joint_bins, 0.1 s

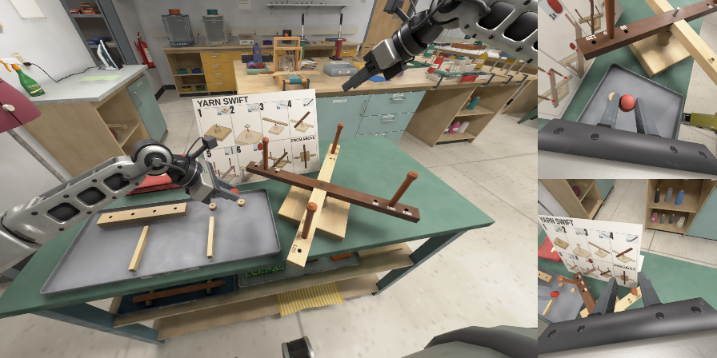R joints 112 63 -95 79 -74 64 -12, 587 -351 323, 60 32 -73, 47 -88 0, 36. L joints 61 34 -66 99 -98 62 -22, 472 7 101, 13 -63 -76, -98 -20 0, 27. Torso joints 403. Base. Head -13 43. Camera 121 -18 462, 72 -16 -68, -22 -98 0

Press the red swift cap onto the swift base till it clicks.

128 128 128 128 128 128 128 82 131 116 126 125 121 129 141 1 128 128 128 128 128 128
